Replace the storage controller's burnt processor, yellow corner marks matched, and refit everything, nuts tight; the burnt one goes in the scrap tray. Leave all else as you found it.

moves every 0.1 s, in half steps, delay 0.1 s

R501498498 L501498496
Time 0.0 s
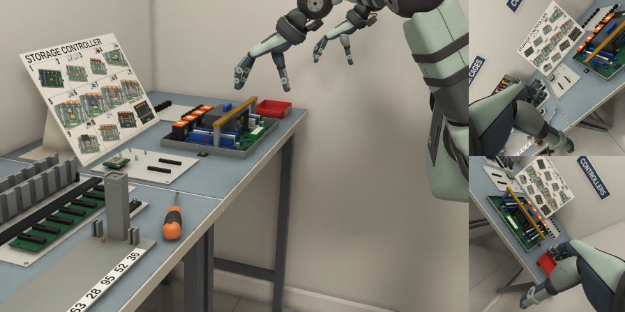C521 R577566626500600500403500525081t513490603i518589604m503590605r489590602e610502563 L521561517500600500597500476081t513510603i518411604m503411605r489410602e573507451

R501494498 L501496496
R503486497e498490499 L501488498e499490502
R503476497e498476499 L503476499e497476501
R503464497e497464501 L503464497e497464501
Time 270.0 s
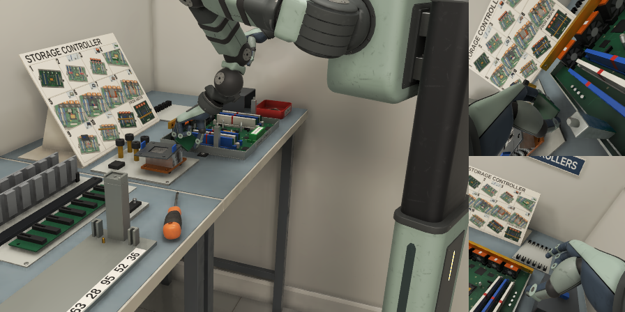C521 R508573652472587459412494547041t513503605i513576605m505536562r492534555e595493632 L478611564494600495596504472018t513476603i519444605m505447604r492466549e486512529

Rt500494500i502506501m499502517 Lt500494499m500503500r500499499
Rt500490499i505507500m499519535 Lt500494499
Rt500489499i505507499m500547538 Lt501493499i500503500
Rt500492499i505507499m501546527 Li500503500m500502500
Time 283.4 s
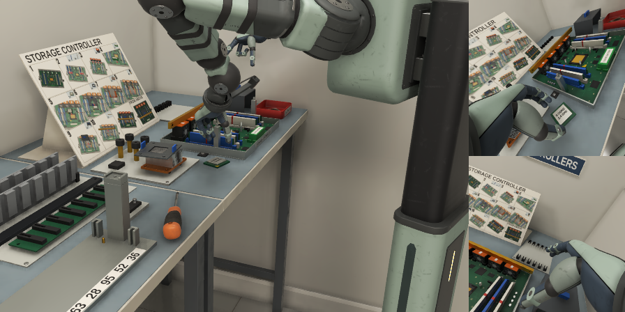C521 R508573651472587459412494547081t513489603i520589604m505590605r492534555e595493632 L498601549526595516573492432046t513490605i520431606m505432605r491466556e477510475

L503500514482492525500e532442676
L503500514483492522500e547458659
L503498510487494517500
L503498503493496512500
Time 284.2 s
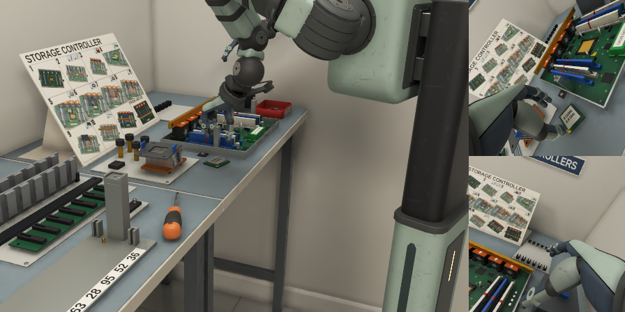C521 R509573652472587459412494547081t513489603i520589604m505590605r492534555e595493632 L497601552500600500579500439046t513490605i520431606m505432605r491466556e487496521

hold
Lt500502500i499497500m500504499
Lt500508501i497490501m499515491
Lt500515500i495484500m499527476
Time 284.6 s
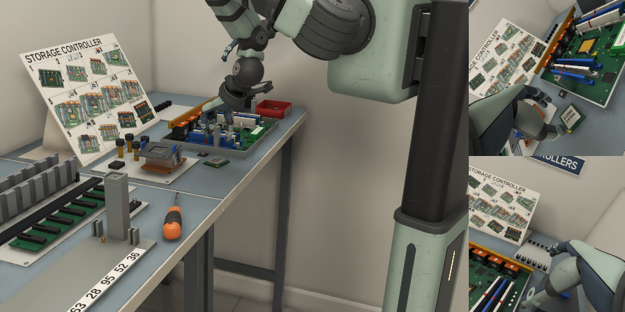C521 R508573652472587459412494547081t513489603i520589604m505590605r492534555e595493632 L496601552500600500579500439046t513490605i520431606m505432605r491466556e487496521

Lt500518499i494483498m500527464
Lt500513498m501516468
Lt500507498m501506480
hold
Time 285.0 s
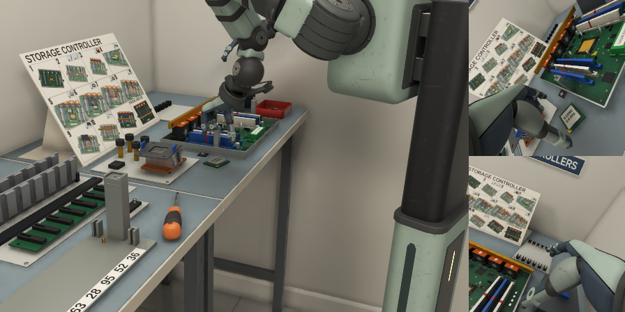C521 R508573652472587459412494547081t513489603i520589604m505590605r492534555e595493632 L496601552500600500579500439058t512508604i514413604m505462571r491466556e487496521

Lm500501496
Lm500500498
hold
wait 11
L502510501t501492501i500503501
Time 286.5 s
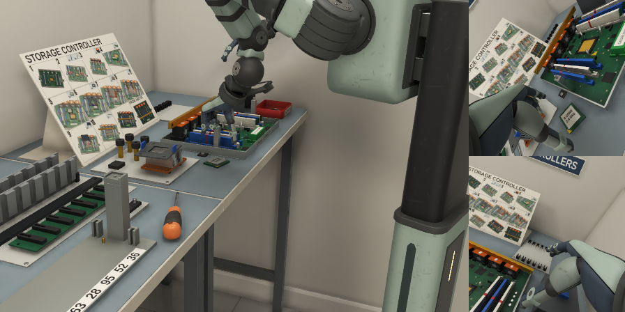C521 R508573652472587459412494547081t513489603i520589604m505590605r492534555e595493632 L496601552500600500579500439060t512510603i513412604m505463562r491466556e487496521

L501524503t500489497i500507501
L500540506498498499500t500486491i500510496
L501550509498496499500t500488488i500511491
L502542507t500496494i500508489
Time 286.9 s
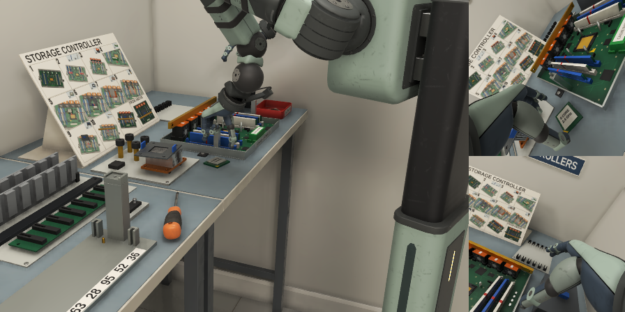C521 R508573652472587459412494547081t513489603i520589604m505590605r492534555e595493632 L496606553500600500580500439046t513499601i513419606m505463562r491466556e487501524

L503530503500498500500t500497496i500501494
L502514501t500499498i500502495
Lt500497499i500502501r500500499
Lt500494499i500506500m500500498r500500498
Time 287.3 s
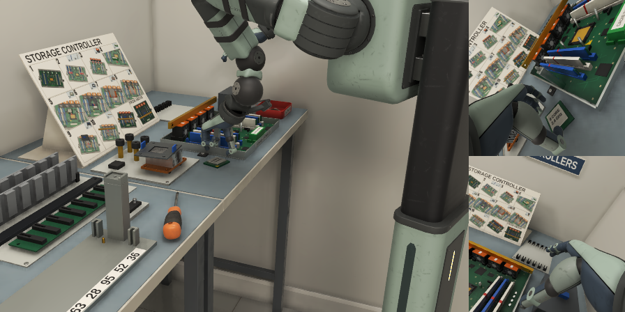C521 R508573652472587459412494547081t513489603i520589604m505590605r492534555e595493632 L496613555500600499581499441035t513493593i513427596m505463562r491466556e487508528

Lt500500499i500501497m500500501r500501500
L501502496t500498499i500502498m500501500r500501500
L501514496t500502500i500497499m500500501
L501526496501500503500t500502500i500499499
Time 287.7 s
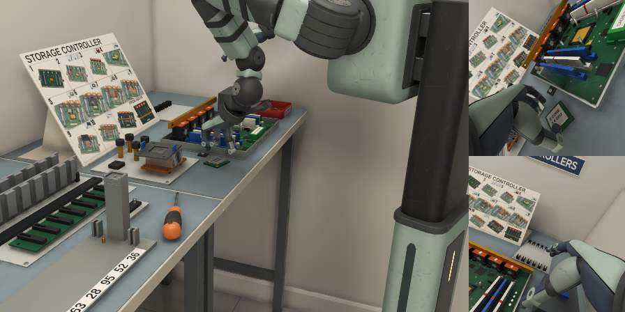C521 R508573652472587459412494547081t513489603i520589604m505590605r492534555e595493632 L496613555500600499581499441031t513490592i513431594m505463562r492466555e487508527

L503530497
L503526499
L503516499
hold
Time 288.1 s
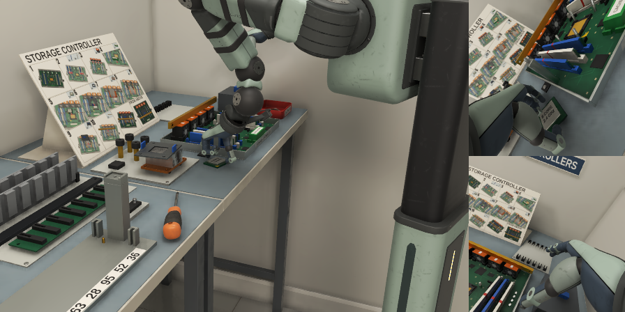C521 R508573652472587459412494547081t513489603i520589604m505590605r492534555e595493632 L496619555499600499581500441033t513492592i513430593m505463562r491467555e486514530

hold
hold
Lt500496499i500503499
Lt500495499i500505499
L501500498
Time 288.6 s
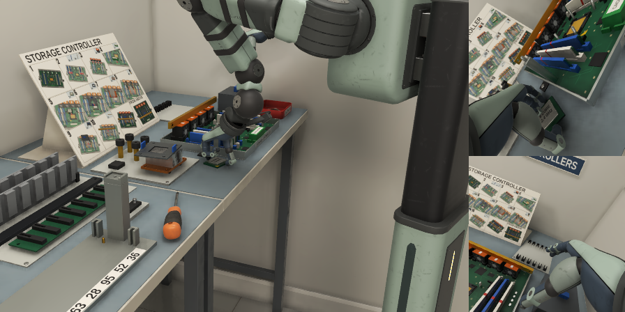C521 R508573652472587459412494547081t513489603i520589604m505590605r492534555e595493632 L496620555499600499580500441031t513491592i513431592m505463562r491467555e486514530

Lt500497499i500504500
Lt500496499i500505500
Lt500498499i500502499
Lt500496499i501504498m500500498r500499499
Lm500500497r500500498
L501498496t500495499i500505499r500500497
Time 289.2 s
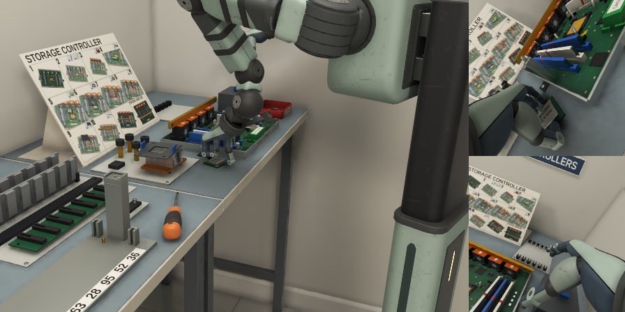C521 R508573652472587459412494547081t513489603i520589604m505590605r492534555e595493632 L496620555499600500580500441025t513487590i513435591m505463561r491466555e486514530

L501496496m500500497
L501492498t500494499i500506499m500500497r500500498
L503488499i501507498r500500498
L503488499
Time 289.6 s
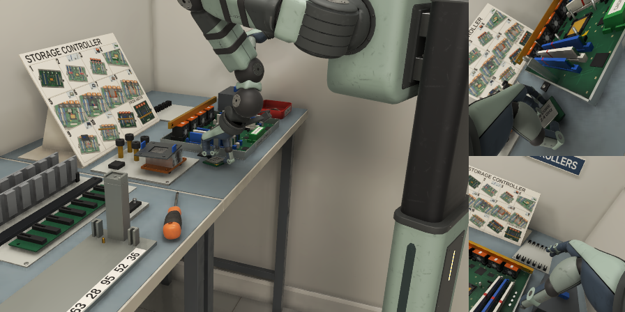C521 R508573652472587459412494547081t513489603i520589604m505590605r492534555e595493632 L496619555499600500581500441025t513486591i513435592m505463558r492466552e486514529

L503488499t500493499i501509498m500500497r500500498
L501490498t501492498r500499498
hold
Lm500499498r500499498
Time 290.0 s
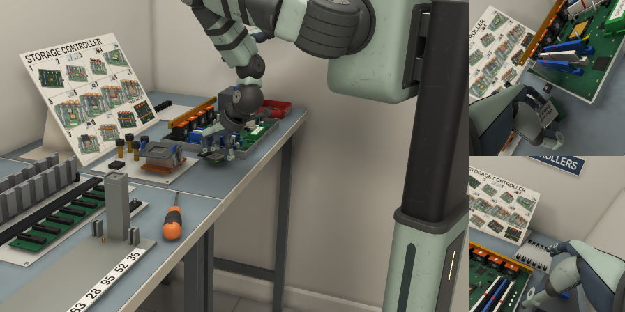C521 R508573652472587459412494547081t513489603i520589604m505590605r492534555e595493632 L496617555499600500581500441025t513487591i513435592m505463555r491466550e487512529

hold
hold
L498484499500498500500e495490490
L493468502500496500500i501510497r500499499
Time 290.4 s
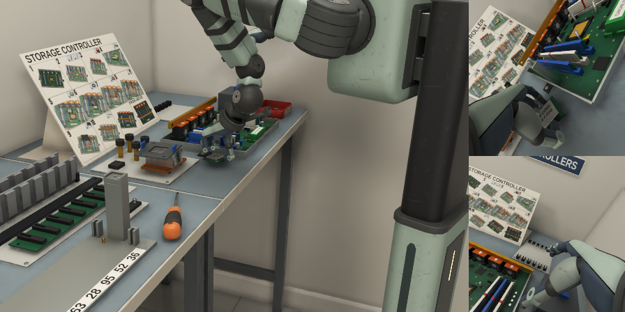C521 R508573652472587459412494547081t513489603i520589604m505590605r492534555e595493632 L496617555499600499581500441025t514486591i513435592m505462553r491465548e487512529

L483456506500494500500
L472452513500492500500
L457462523500492500500
L445476533500490500500
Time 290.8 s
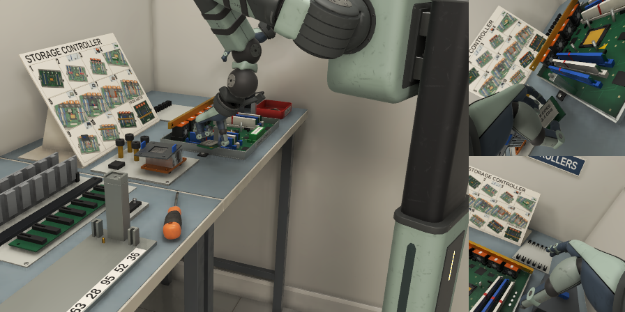C521 R508573652472587459412494547081t513489603i520589604m505590605r492534555e595493632 L491608557499600499583500445025t514486591i513435592m505462553r491464547e486503525

L442484542500490500500
L447488551502490501500
L469490559502490501500
L496494569500490500500
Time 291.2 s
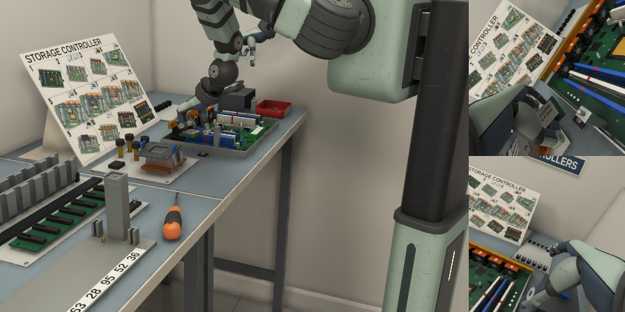C521 R508573652472587459412494547081t513489603i520589604m505590605r492534555e595493632 L479605567500600500588500452025t514486591i513435592m505462553r491464547e486500521

L516496572500490500500e530520558
L527498570499490502500e533522559
L536500565499492502500
L541500562502494501500
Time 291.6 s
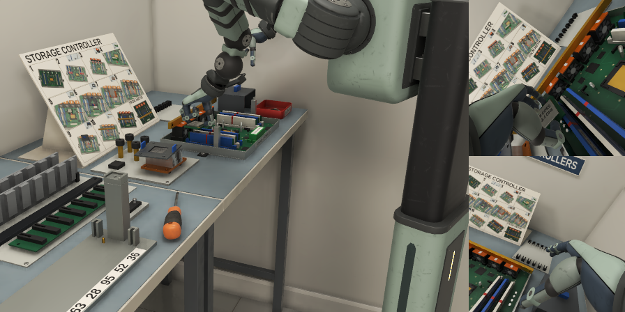C521 R508573652472587459412494547081t513489603i520589604m505590605r492534555e595493632 L482604583499600499591500458025t514486591i513435592m505462553r491464547e492503533

L545502562t499492498
L547502558500498500500
L549502557500498500500
L548506554
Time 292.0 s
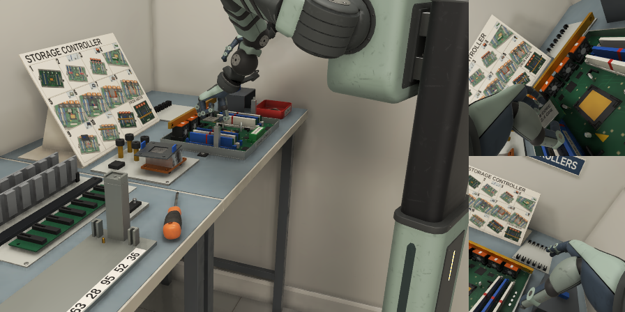C521 R508573652472587459412494547081t513489603i520589604m505590605r492534555e595492632 L492605597499600499592500461025t514486591i513435592m505462553r491464547e502507545

L545516551504498500500
L537526544507498498500
L523534524509500499500
L509534505511500500500
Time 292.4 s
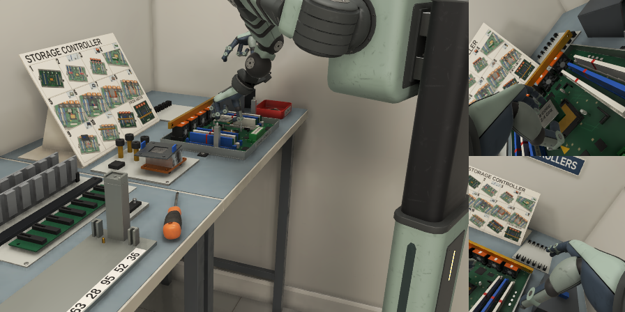C521 R509573652472587459412494547081t513489603i520589604m505590605r492534555e595492632 L501610608500600503593501462025t513486591i513435592m505462553r491464547e511514553

L501520498
hold
hold
hold
L501500496501498498500
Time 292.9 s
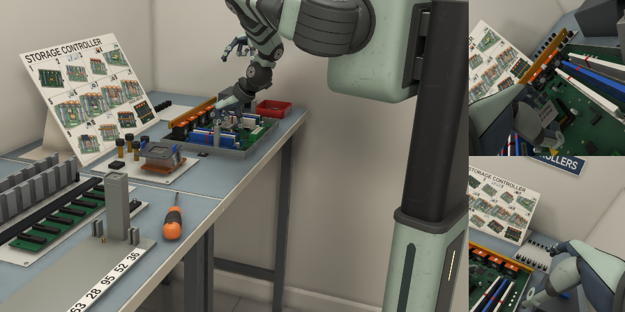C521 R508573652472587459412494547081t513489603i520589604m505590605r492534555e595492632 L501614609500600506593503462025t513486591i513435592m505462553r491464547e512518554

L500504494
L500506494e493514497
L500506496e491518496
L499504497e492520499
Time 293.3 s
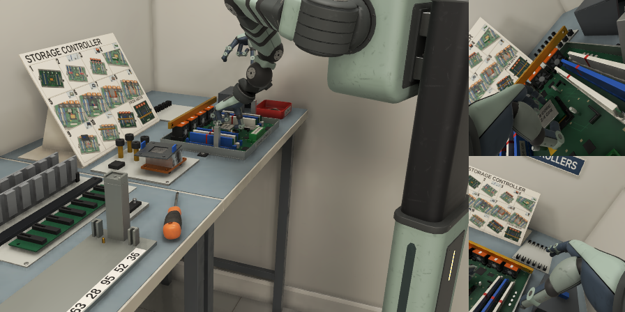C521 R509573652472587459412494547081t513489603i520589604m505590605r492534555e595493632 L501615609501600506593502463025t513486591i513435592m505462553r491464547e511519554

L499504497e493516497
hold
hold
hold
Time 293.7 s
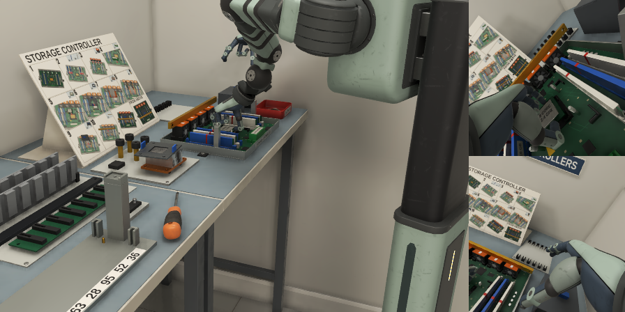C521 R508573652472587459412494547081t513489603i520589604m505590605r492534555e595492632 L501616609501600506593502463025t513486591i513435592m505462553r491464547e509522553

L503500497502498501500
L503502497
L501504498
L501504498
L501504496
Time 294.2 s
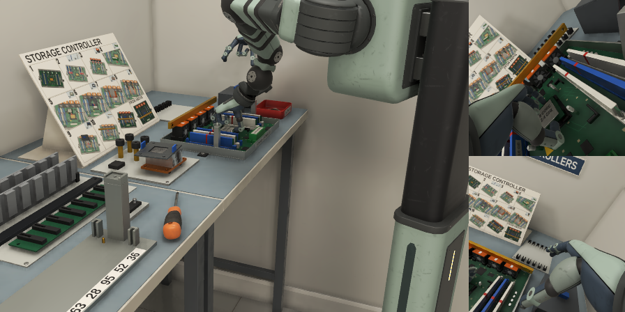C521 R509573652472587459412494547081t513489603i520589604m505590605r492534555e595492632 L501616609500600507593502464025t513486591i513435592m505462553r491464547e510522553

L500502496
L499502497
hold
hold
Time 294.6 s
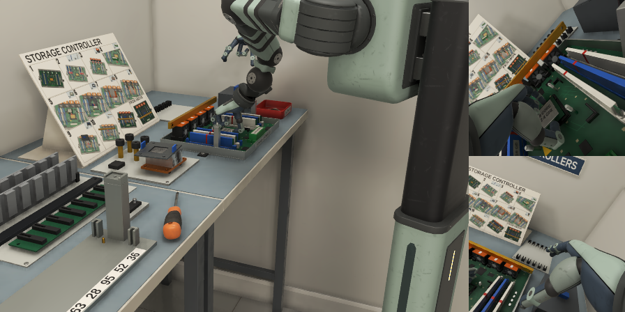C521 R509573652472587459412494547081t513489603i520589604m505590605r492534555e595492632 L501617609500600507593502464025t513486591i513435592m505462553r491464547e510523553

hold
L501502496t500496499i501505498
Lt500500501i500501500
Lt500501500i500499500
hold
Lt499502500i500498500
Li500498500
Lt499504502i499495501
Lt500503502i499495501
hold
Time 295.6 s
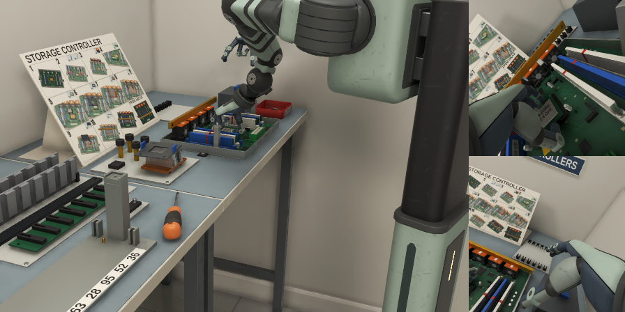C521 R508573652472587459412494547081t513489603i520589604m505590605r492534555e595493632 L501618609500600507593502464029t512489591i513432592m505462553r491464547e510523553

Li500499500
Lt500503501i500501500
hold
L501494498t501503501
L501482496
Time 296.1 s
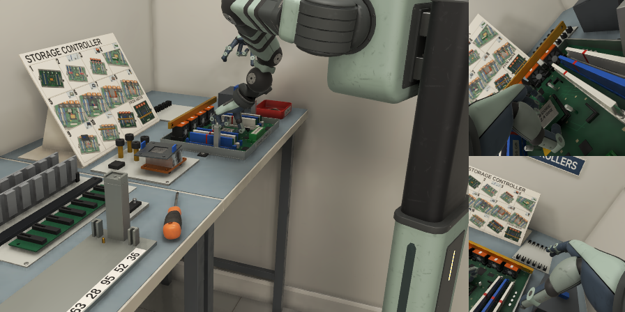C521 R508573652472587459412494547081t513489603i520589604m505590605r492534555e595492632 L501617609500600507593502464032t512490592i512429593m505462553r491464547e510523553

L500462496t500501499m500501503r500501502
L501444498m500501506r500501504
L501442498m500501506r500500505
L500456496m500500505r500501505
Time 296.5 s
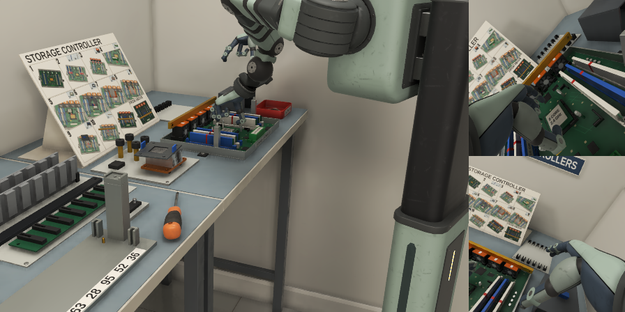C521 R508573652472587459412494547081t513489603i520589604m505590605r492534555e595492632 L501609609500600507593503464033t513492592i512429593m505463557r492465550e509517552

L499472497m500500504r500501504
L501488498r500501503
hold
Lr500500501
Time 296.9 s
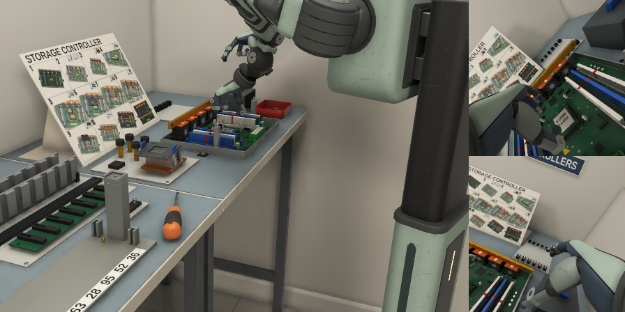C521 R508573652472587459412494547081t513489603i520589604m505590605r492534555e595493632 L501604609500600507593502464033t513492592i512429593m505463562r492466555e509513551

Lr500500501
hold
hold
L500500496
hold
L500498496
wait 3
Lt500503503i500495502m500499504r500500501
Lt501513508i501482503m499490521r500501511
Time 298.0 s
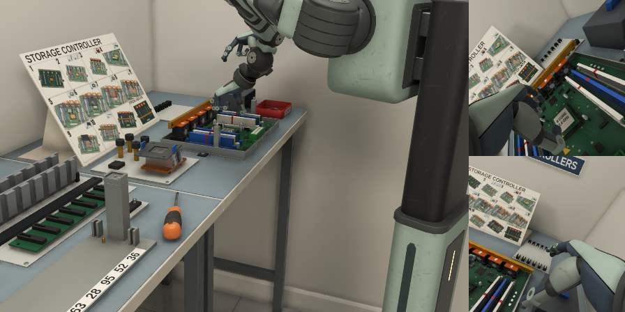C521 R508573652472587459412494547081t513489603i520589604m505590605r492534555e595492632 L501604608500600507593502464033t513492592i512429593m505463562r492466556e509513551

Lt501525507i503471501m498461535r498480535
Lt500532498i505470496m498434526r497447540
Lt499528490i505477494m499434509r496424520
Lm500457494r500438500
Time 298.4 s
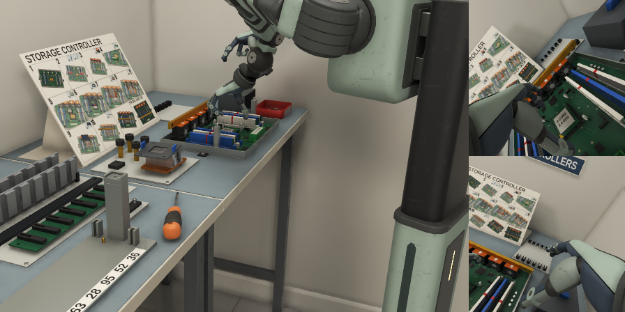C521 R508573652472587459412494547081t513489603i520589604m505590605r492534555e595492632 L501604608500600507593502464081t513520598i516399593m503418599r489438596e509513551

hold
Lt500502497r501489494
R501498498t500506501i500498500m500498500 L501496498t500499501i500502502m500502502r500501502
R499504508508498496500t500510501i500495501m500494500 L501484498t500495504i500506504m500506505r500507505
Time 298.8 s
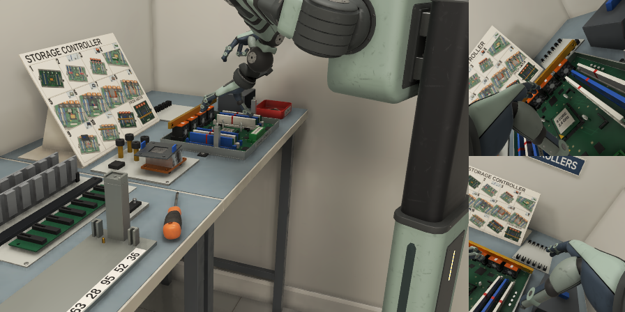C521 R508573652472587459412494547081t513490603i520589604m505590605r492534555e595492632 L501604608500600507593502464081t513531589i518390590m503390591r489390589e509513551

R499512521514496490500t500512501i500492501m500491500 L498466493t500491507i500509507m500510508r500511508
R497524542526494482500t500512500i500491500m500489500 L489446479t500489508i500511508m500510508r500506504
R495532558537492475500t500511500i500489500m500489500 L479436460i500504503m500505503r500505503
R493534564543488476500t500512500i500489500m500489500 L465454434497500501500i500505503m500504502r500503502e454462451
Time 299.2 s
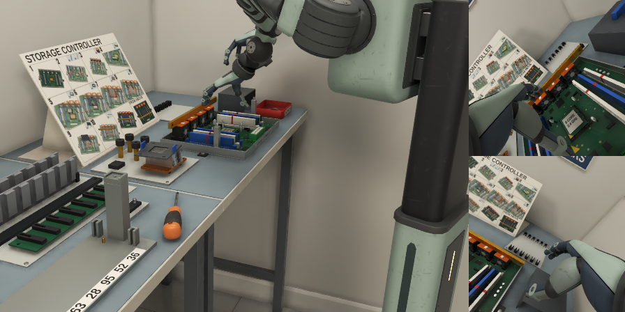C521 R508577660482594471410496543063t513503604i520579605m505580605r492534555e590493631 L500595606500600507593503464081t513522597i518400598m503400599r489399596e507507549

R494534562543488477500t500512500i500489500m500489500 L453480414496500500500t500502499
R497528548532492482500t500508500i500489500m500489500 L448494406t500506496i500501501m500501501r500500501
R500516530521496489500t500505500i500489500m500488500 L450498406496500499500t500503498i500501501m500501501r500500501
R501506513513498494500t500503500i500495500m500495500 L450498405496498500500t500497502
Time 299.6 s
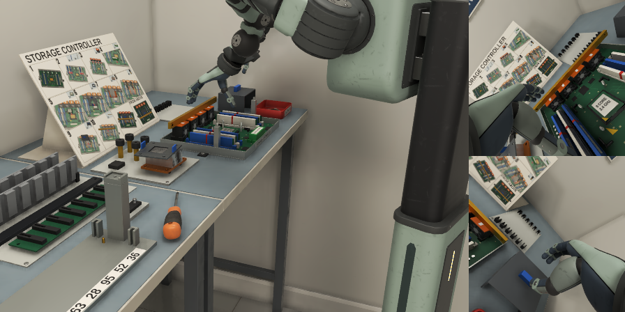C521 R507584673498600497407499536038t513515604i520566605m505566605r492534555e579499628 L489591588500600505593502464081t513523596i518402599m503402600r489401597e496500536

Rt500503500i500495500m500495500 L451498407t500496502i500502501m500501500r500501500
Rt500499500i500499500m501500500 L451500407497500501500t500499500i500501500e452498412
Rt500503499i500497499m500497499 L448500406496500500500t500498501e457502405
Rt499500500i500499500m500499500 L448500406t501499501i500499500e463502399
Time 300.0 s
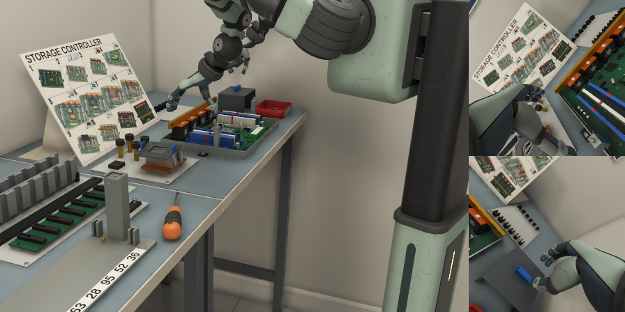C521 R507585674499600500406499535031t513517604i520560605m505561605r492534555e578500627 L479591567500600503593501464081t513520598i518404600m503403601r489402598e486497518

Rt500502500i500499500 L450498406496500500500i500499500e471506395
Rt500506500i500497500m500497500r500500499 L453500410t500499500
Rt500501500i500501500m500500501r500500501 L457504420
Ri500501500 L471514446497500501500t499500500
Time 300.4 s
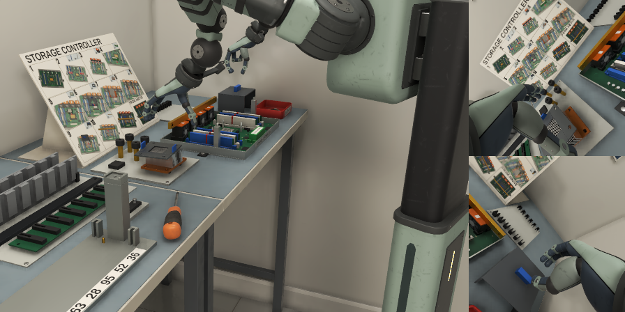C521 R507585674499600500406499535025t513521604i520558605m505559605r492534555e578500627 L468592547500600500593500464081t513518599i518403600m503403600r489402597e479498495

Rm500501500r500500501 L485520471
L495514490
hold
hold
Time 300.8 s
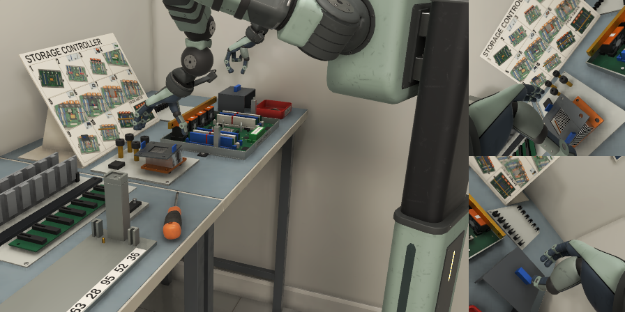C521 R507585674499600500406499535028t512519604i520560605m505559605r492534556e578500627 L464595542500600499593500464081t512518599i518403600m503403600r489402597e478501485

hold
hold
hold
R504498500 L502498501
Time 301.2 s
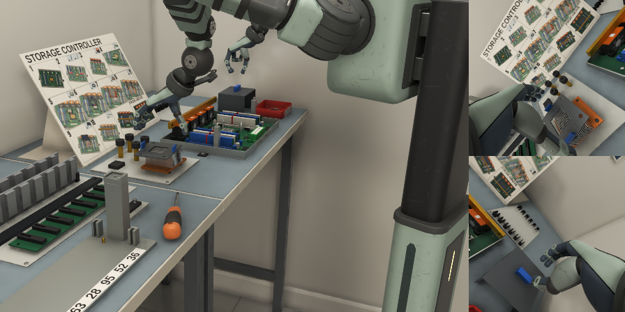C521 R507585674499600500406499535028t512519604i520560605m505559605r492534556e578500627 L464595542500600499593500464081t512518599i518403600m503403600r489402597e478501485

L503498503
hold
hold
hold
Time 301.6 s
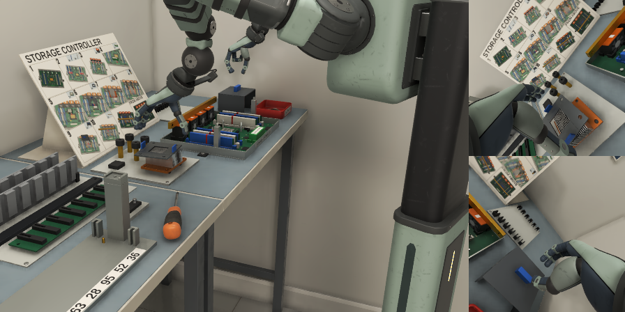C521 R507585674499600500406499535028t512519604i520560605m505559605r492534556e578500627 L465595542500600499593500464081t512518599i518403600m503403600r489402597e478501486

L496498492500492500500
L493498485500486500500
L489498483500484500500
L491498484500484500500
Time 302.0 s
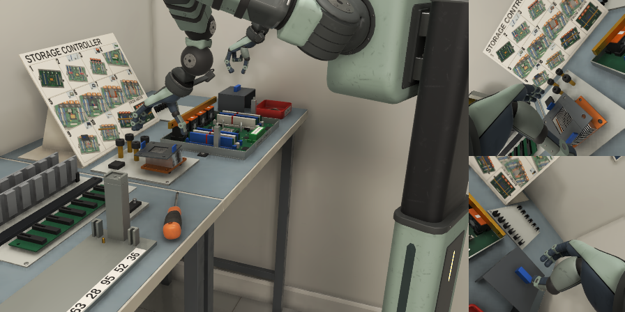C521 R507585674499600500406499535028t512519604i520560605m505559605r492534556e578499627 L463595540500600499596500471081t512518599i518403600m503403600r489402597e478501486

L495498490500490500500
hold
hold
L503508499
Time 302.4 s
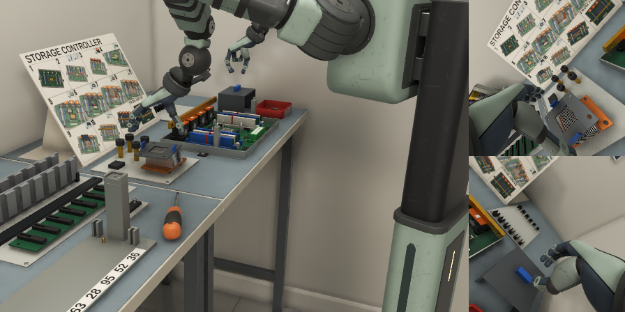C521 R507585674499600500406499535028t512519604i520560605m505559605r492534556e578499627 L462594539500600499597500476081t512518599i518403600m503403600r489402597e478500487

L503516499
L503526499
L503530499500502500500
L503528499
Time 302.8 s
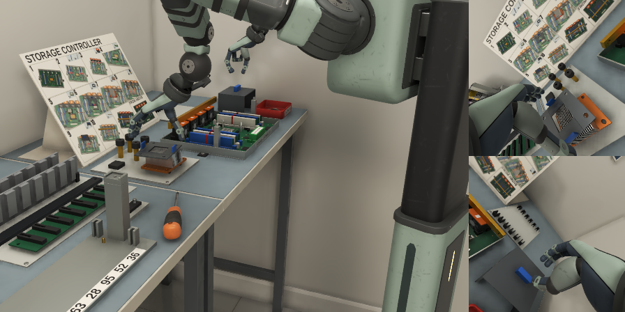C521 R507585674499600500406499535028t512519604i520560605m505559605r492534556e578499627 L462599539500600499597500476081t512518599i518403600m503403600r489402597e477502488

L503520499
hold
L503502499
hold
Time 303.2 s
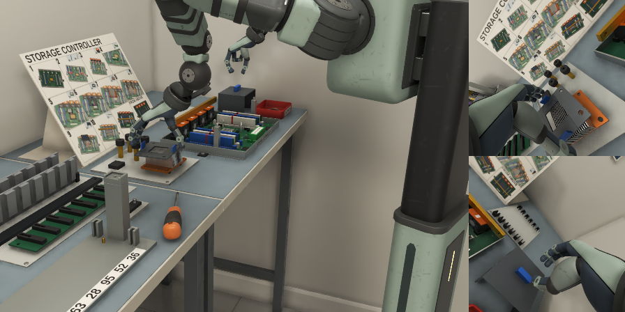C521 R507585674499600500406499535028t512519604i520560605m505559605r492534556e578499627 L462603539500600499597500475081t512518599i518403600m503403600r489402597e476505489

hold
Lt500499501i500503502m500500501r500501501
Lt500495503i500506504m500504503r500505503
Li500507504
Li500508504m500505503r500505503
Lt500494503i500507503m500505503r500505502
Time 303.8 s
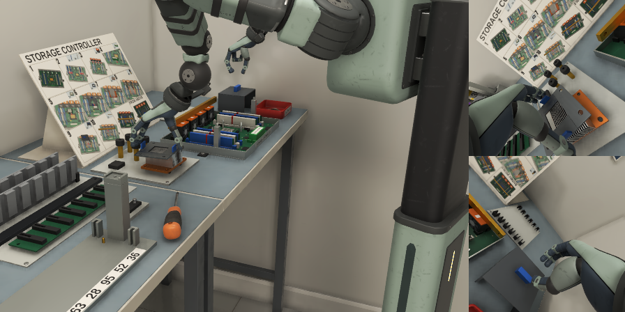C521 R507585674499600500406499535028t512519604i520560605m505559605r492534556e578499627 L462603539500600499597500475081t512515601i518408603m503406603r489406600e476505489

Lt500494503i500505502m500505502r500505502
Li500503501m500506501r500505501
Lt500496501i500499500m500506500r500504501
Lt501500500m500505500r500505500
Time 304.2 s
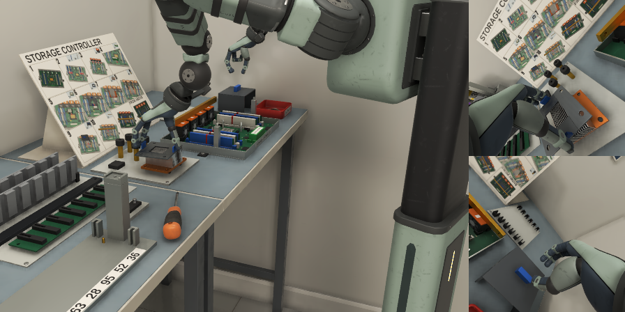C521 R507585674499600500406499535028t512519604i520560605m505559605r492534556e578499627 L462603539500600499597500475081t512510603i518414605m504412605r490412602e476505489

Lm500505500r500505500
Lm500505500r500505500
Lt500497501i500501500m499500500r500504500
Lt499485504i500506502m500502501
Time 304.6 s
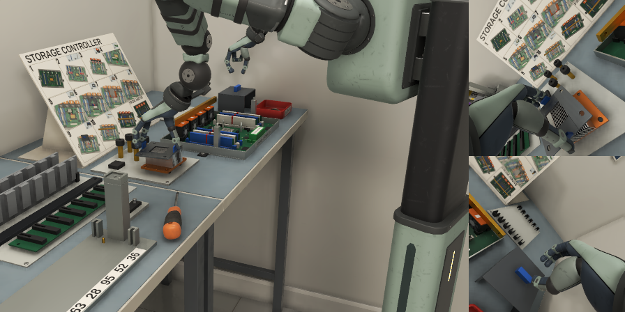C521 R507585674499600500406499535028t512519604i520560605m505559605r492534556e578499627 L462603539500600499597500475081t513511603i518413605m504417605r490418602e476505489

Lt499473505i500512503m500505501
Lt500466503i500515503m500509500
Lt501469503i499516503m500510500
L501498498
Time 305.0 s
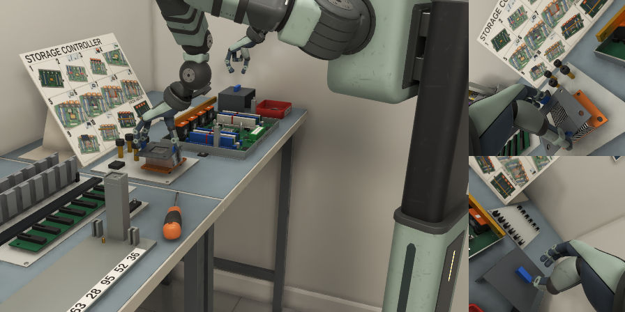C521 R508585674499600500406499535028t512519604i520560605m505559605r492534556e578499627 L462603539500600499597499476079t512507604i518415606m503416606r490419602e476505489

L501484498
L502468501e505486493
L511448517e509472505
L523438534500502500500e514462531
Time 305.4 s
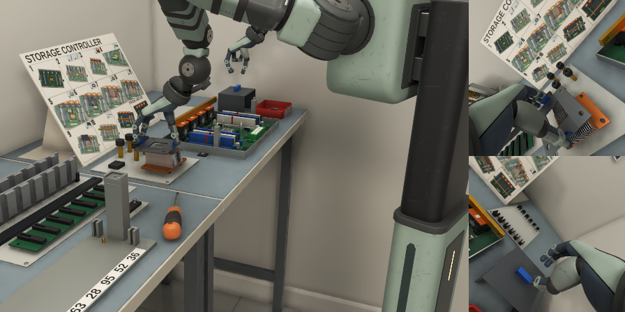C521 R507585674499600500406499535028t512519604i520560605m505559605r492534556e578500627 L462598539500600499597499476078t512506605i517414605m503416606r490419602e477503488

L539456562499504502500e516468570
L548484582499504502500
L554498591498504499500
L556500591500504500500
